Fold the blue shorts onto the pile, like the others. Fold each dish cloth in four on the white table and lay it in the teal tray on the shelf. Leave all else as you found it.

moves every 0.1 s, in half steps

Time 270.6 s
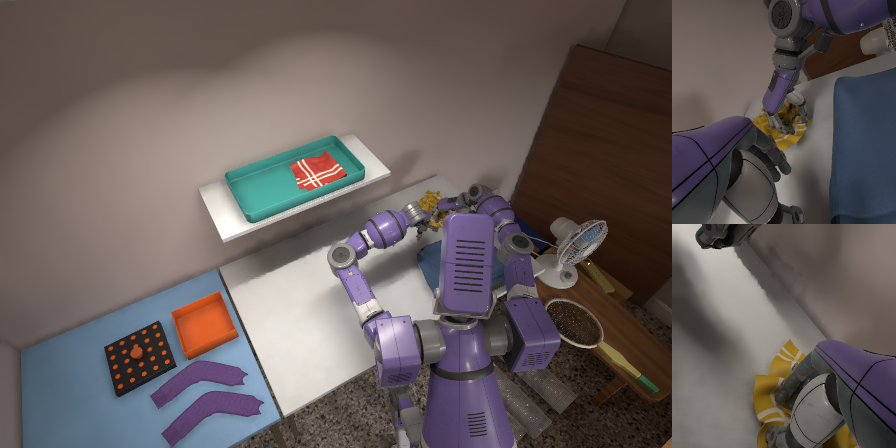C547 R604825552495600502409495542024t515526625i521565626m504566625r488567622e644777472 L573800516500600501453501412036t515479625i521428625m504428625r488428621e497766457

R504510498t500505500i500493499m500495500r500495500
R504510498t500505500i500493500m500495500r500495500
R504510500t500505500i500495500m500495500r500494500
R504510500t500505500i500495500m500495500r500494500
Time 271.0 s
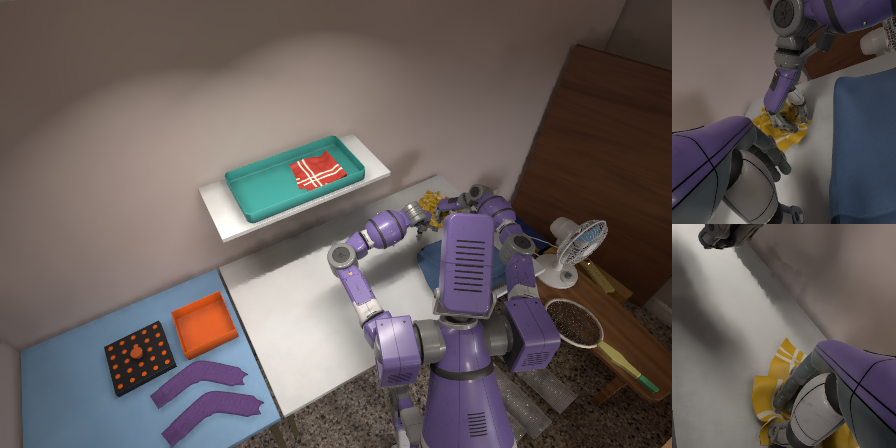C547 R604825552495600502409495542013t515531625i521558626m504560625r488561622e645778472 L573800516500600501453501412036t515479625i521428625m504428625r488428621e497766457

R504510498t500505500i500493500m500495500r500494500
R504510498t500505500m500495500r500494500
R506510498t500506500i500493499m500495500r500494500
Rt500506500i500493498m500495500r500494499
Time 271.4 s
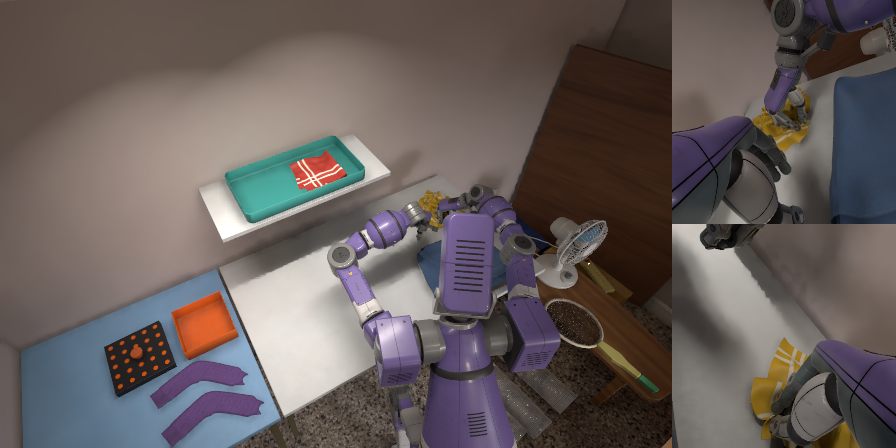C547 R604825552495600502409494542004t515535625i521553626m504555625r488555622e646778472 L573800516500600501453501412036t515479625i521428625m504428625r488428621e497766457

R506510498t500506499m500495500r500494499
R506510498t500502499i500497499m500495500r500495499
R508510497m500495500r500496500
Rt502518494i499489496m501497498
